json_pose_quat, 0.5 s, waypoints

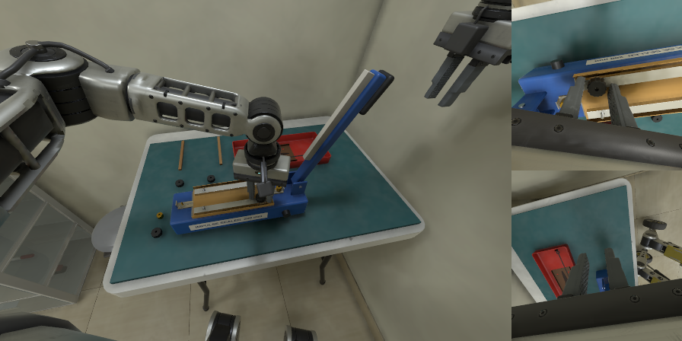R 532 -284 323, 0 0 -100, -94 -34 0, 24. L 395 44 111, 0 0 -100, 4 100 0, 33. Base. Head 9 47. Camera 119 13 496, 67 11 -73, 16 -99 0
{"right": {"position": [0.532, -0.284, 0.323], "rotation": [0.001, -0.819, 0.574, 0.000], "gripper": 0.024}, "left": {"position": [0.395, 0.044, 0.111], "rotation": [0.001, -0.021, -1.000, 0.000], "gripper": 0.033}, "base": [0.000, 0.000, 0.000], "head": [0.159, 0.818]}

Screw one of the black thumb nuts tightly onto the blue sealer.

{"right": {"position": [0.532, -0.284, 0.324]}, "left": {"position": [0.395, 0.044, 0.110], "rotation": [0.000, 0.521, -0.853, -0.001]}, "head": [0.157, 0.816]}
